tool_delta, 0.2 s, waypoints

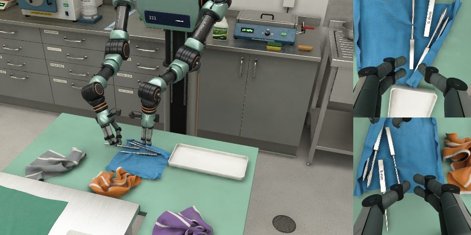R -240 958 1273, 42 84 -33, -31 -21 -93, 4, tips 0 -11 145, 12 10 147, -12 10 146. L -110 949 1274, -5 100 0, 16 0 99, 19, tips 0 18 145, 12 -17 147, -12 -17 147. Base. Camera 1884, 1 55 84, 100 -1 0

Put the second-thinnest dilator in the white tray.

R500500500500500500500t500500500i500500499m500500500 L500500500500500500501t500500500i500500500m500500500 B503482499
